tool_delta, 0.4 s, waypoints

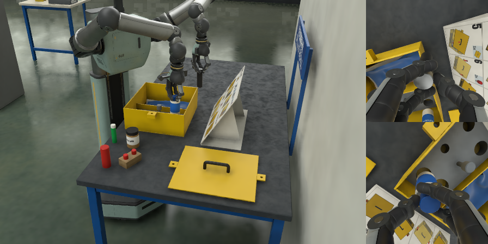R -31 719 1515, -5 100 5, -56 -8 82, 25, tips 0 -18 144, 23 -6 141, 0 25 147, -23 13 146. L 101 674 1764, 0 100 -1, 83 -1 -56, 24, tips 0 17 144, 23 6 142, 0 -25 147, -23 8 142. Base. Camera 912, 0 49 87, 100 -1 0

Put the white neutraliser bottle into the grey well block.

R499495534501499502485t500519491i500500500m500480494r500490497 L500500500500500500485t500488495i500500500m500521492r500500500 B500500500
